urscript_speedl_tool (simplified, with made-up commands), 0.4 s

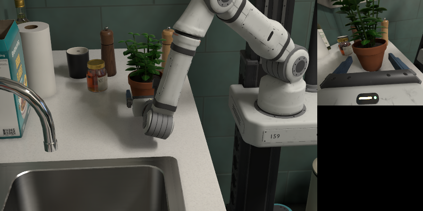R -38 645 1346, -14 6 99, 99 2 14, 110. Camera 703, 0 46 89, 100 1 0

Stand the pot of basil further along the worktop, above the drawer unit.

speedl(in_tool([0.073, -0.002, -0.118, 0.00, 0.00, 0.00]), a=5)
rq_move(0)
